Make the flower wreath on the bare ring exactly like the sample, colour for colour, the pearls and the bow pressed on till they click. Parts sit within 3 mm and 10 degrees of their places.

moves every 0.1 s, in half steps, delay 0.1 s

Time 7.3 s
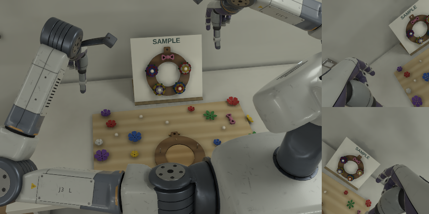C545 R544636460500600500480500598051t515500626i515588623m506543574r490540566l479539560e630617433 L452652426500600500511500401054t515502625i515412623m506456574r490460566l479461560e425651339

R565576496500492500500t500503497 L544584476500524500500i501510485
R562586498500492500500t500507493i500498493 L541594479500524500500t500499497i500502492
R559594498497490499500t501511484i500500497 L538600478500524500500t500495493i500501498
R557594497499490498500t500510484 L538602478501524497500t500490485i500501499
R555596496500492500500t500507496i501495498m500500499 L538604478501524497500t500490484
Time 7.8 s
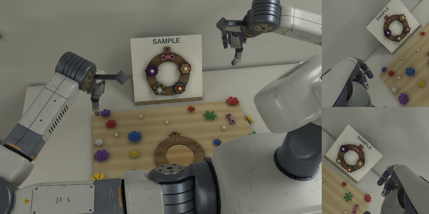C545 R560656459500600500473500596032t516514613i516578608m506543574r490540566l479539560e650631432 L462674420499600500490500401038t516492621i516422609m506456574r490460566l479461560e426643321

R553596495500492500500t500509504i502488497m500500497r500500497l500500498e568568482 L537602479502524499500t501492496i501504498m500500499r500500499l500499499
R554598497500492500500t500500497i500501500m500501500r501500500l500501500e564570477 L535604480500524500500t501490502i502511496m500500497r500500497l500500498
R552596498500492500500t500504494i500498499m500500499r500500499l500500499 L532602483500524500500t500499497i500499500m501500500r500500501l500499500
R549600497500492500500t500496495i499507502m500500502r500500501l500500501 L532606483500524500500t499498496i500501501m500500499r500500499l500500499
R548600496500490500500 L532604480502524499500t500504495i499494502m500500502r500500501l500500501
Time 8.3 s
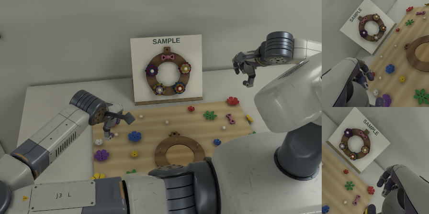C545 R574681458500600500466500594023t516520607i517573606m506544573r490540565l479539559e666647426 L471700415500600500469499405023t516480610i517427606m507456573r490460565l479461559e427641320

R548600496500490500500r500500501 L532604480502524499500t500503498
R548598496500492500500i500501500 L529604482500524500500r500500501
R547600497500492500500 L530604484500524500500
R546602500500492500500 L527602486500524500500i500499500
R545602498500492500500 L523588487500522500500
